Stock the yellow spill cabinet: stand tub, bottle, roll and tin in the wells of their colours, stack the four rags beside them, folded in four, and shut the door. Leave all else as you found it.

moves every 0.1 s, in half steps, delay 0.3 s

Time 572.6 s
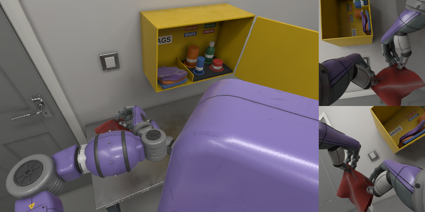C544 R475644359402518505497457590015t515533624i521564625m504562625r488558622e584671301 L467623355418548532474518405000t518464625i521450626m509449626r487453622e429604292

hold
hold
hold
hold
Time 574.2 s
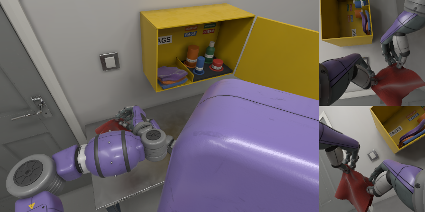C544 R475644360402518505497457590015t515533624i521564625m504562625r488558622e585670302 L467623355418548532474518405000t518464625i521450626m509449626r487453622e429604292

R504498502t500497500i500502500m500503500r500503501
R508494504t499486501i500512501m500514501r499515502
R509492506t499473501i500523500m500521501r499529501
R509494506t500472500i500524500m500522501r500524500
R509494506i500516499m500518499
R509494506r501510498
R507496503m500505499
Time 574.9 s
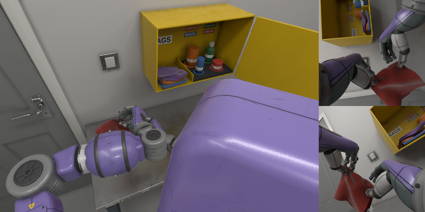C544 R477643361402518505497457590049t515515626i521581626m504578626r487579624e587669303 L467623355418548532474518405000t518464625i521450626m509449626r487453622e429604292

Rr500505499
R500500500
hold
hold
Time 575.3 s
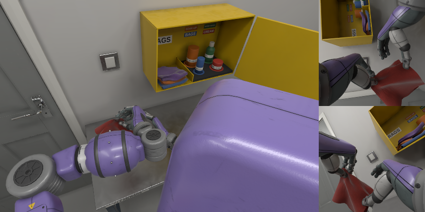C544 R478642362402518505497457590075t515502625i521591625m504592625r488591622e588668303 L467623355418548532474518405000t518464625i521450626m509449626r487453622e429604292

hold
hold
hold
hold
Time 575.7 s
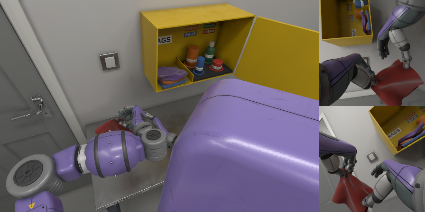C544 R478642362402518505497457590075t515502624i521592625m504592625r488592621e588668303 L467623355418548532474518405000t518464625i521450626m509449626r487453622e429604292

hold
R498502501489492498500t500497500i500504500m500503500r500503500
R497504502478484493500
R498506504473480489500i500503500m500503500r500503500
R498508504475480488500
R495508503475482488500
R495506503478484488500e519414550
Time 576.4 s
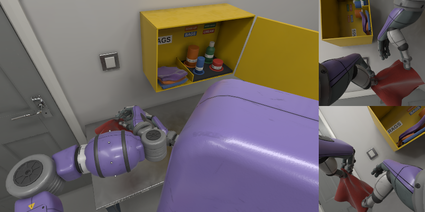C544 R478643362403522494487468594081t515499624i521595625m504595625r488595621e592659310 L467623355418548532474518405000t518464625i521450626m509449626r487453622e429604292

R493506500484488491500
R490504499492494496500
R485506496
R482506495
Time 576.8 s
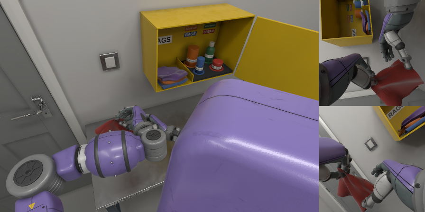C544 R477644362406527480475483595082t515499624i521595625m504595625r488596622e596644320 L467624355418548532474518405000t518464625i521450626m509449626r487453622e429604292

R483504497
R485504496
R491504497
hold
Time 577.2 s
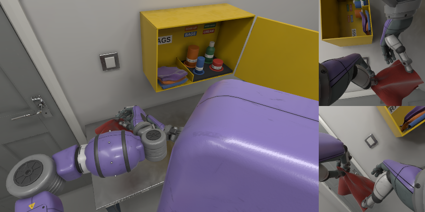C544 R473645361406527478474485595082t515499624i521595625m504595625r488596622e594645321 L467623355418548532474518405000t518464625i521450626m509449626r487453622e430604292

hold
hold
hold
hold
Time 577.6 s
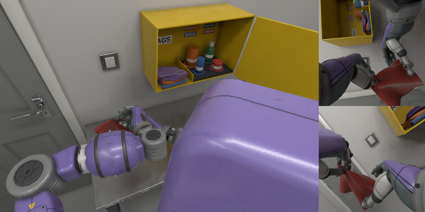C544 R472646361406527479474485595082t515498624i521595625m504595625r488596622e592646321 L467623355418548532474518405000t518464625i521450626m509449626r487453622e429604292

hold
hold
hold
R497502499
R492502498
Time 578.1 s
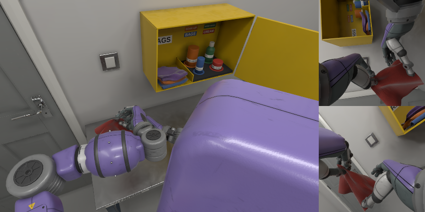C544 R472646361406527479474485595082t515499624i521595625m504595625r488596622e592646321 L467623355418548532474518405000t518464625i521450626m509449626r487453622e429604292

R491504497
R491504497
hold
hold
hold
